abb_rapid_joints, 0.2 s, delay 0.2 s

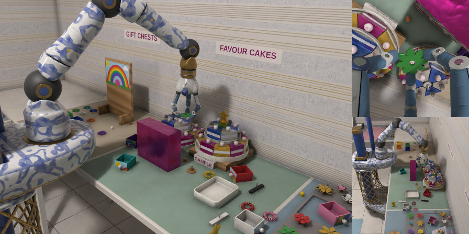R joints 21 34 -4 91 3 55 -122, 519 -206 968, 0 1 -100, -10 100 1, 42, tips 0 -29 146, 27 14 146, -23 14 146. Torso joints 557. Base. Camera -321 -969 1391, 67 65 -36, 70 -71 2
MoveAbsJ [21.5,34.1,-4.1,91.1,3.3,55.2,-122.5], vmax, fine, tool0;
g_MoveTo 41.5;
Set_thumb [0.0,-28.6,145.6];
Set_index [27.0,14.4,146.4];
Set_middle [-23.3,13.9,145.8];
Set_torso [557.1];
Set_base [0.0,0.0,0.0];

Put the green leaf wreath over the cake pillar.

MoveAbsJ [10.5,40.2,-3.1,84.7,2.5,54.9,-108.1], vmax, fine, tool0;
g_MoveTo 26.7;
Set_thumb [0.0,-23.1,143.7];
Set_index [14.6,8.5,142.0];
Set_middle [-13.3,11.9,142.8];
Set_base [0.0,0.2,0.0];
